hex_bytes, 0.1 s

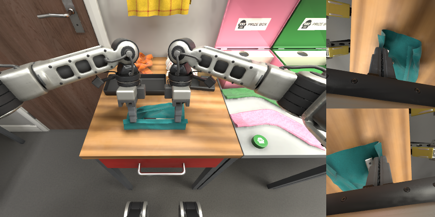R 49 398 272, 0 93 -38, 0 -38 -93, 2. L -99 398 271, 0 93 -37, 0 37 93, 2. Base. Head 0 52. Camera 1249, 0 79 62, 100 0 0

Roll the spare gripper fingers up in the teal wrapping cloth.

7FB7C780E7CA8007FFFFF7FF83A80D833800800FFF800800800800800
